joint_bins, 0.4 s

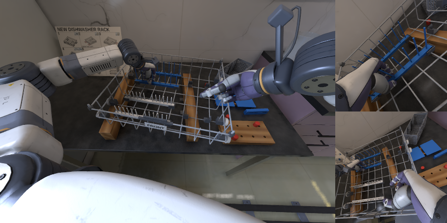R joints 86 47 -62 132 83 -76 128, 413 -20 259, -14 81 -57, 84 -20 -50, 27, tips 16 18 125, 15 76 126, 7 43 74, -10 40 66, -21 39 60. L joints 86 57 -86 101 67 -65 43, 607 261 98, -6 -2 -100, -99 10 6, 7, tips 16 -36 124, 20 -59 125, 0 -56 124, -12 -54 121, -28 -55 109. Torso joints 562. Base. Camera 120 20 507, 59 17 -79, 28 -96 0

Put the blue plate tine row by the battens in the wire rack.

128 129 129 130 128 128 129 72 128 128 128 128 128 128 128 128 128 128 128 128 128 128 128 132 129 131 130 132 122 127 0 128 128 128 128 128 128 128 128 128 128 128 128 128 128 128 129 128 128 128
